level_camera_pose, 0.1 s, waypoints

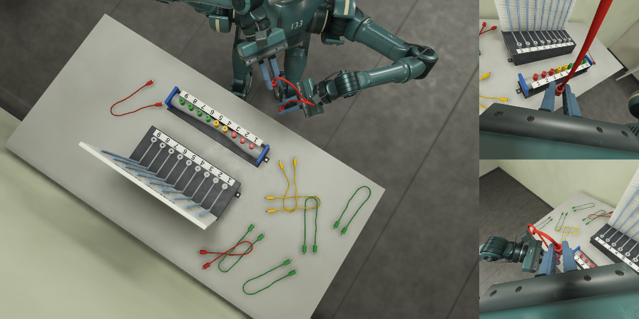R 85 735 299, 34 62 -71, -90 0 -43, 13. L 134 920 288, -81 57 -16, -29 -14 95, 15. Base. Camera 1187, 0 99 13, 100 0 0
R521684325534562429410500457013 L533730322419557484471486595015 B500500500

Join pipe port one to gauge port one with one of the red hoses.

R506697312539562432413500451000 L530736319420557481468487594000
